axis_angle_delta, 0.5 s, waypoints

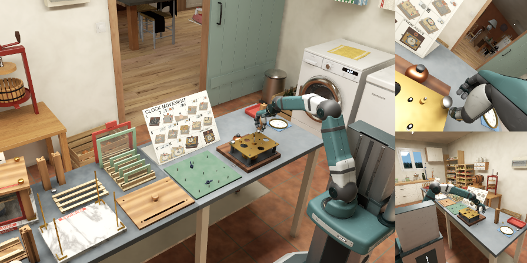R -56 -617 110, 0 0 -100, -21 -98 0, 32, tips 15 23 124, 21 70 125, 4 70 125. Base. Camera 1304 601 1186, -51 -68 -53, -81 59 3

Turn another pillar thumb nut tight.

position: 4.6 -0.6 0.0; rotation: -0.09 -0.03 1.00 3.9; gripper: 3.2; thumb: 0.0 0.0 0.0; index: 0.0 -0.1 0.0; middle: 0.0 0.0 0.0
base: 0.0 0.0 0.0
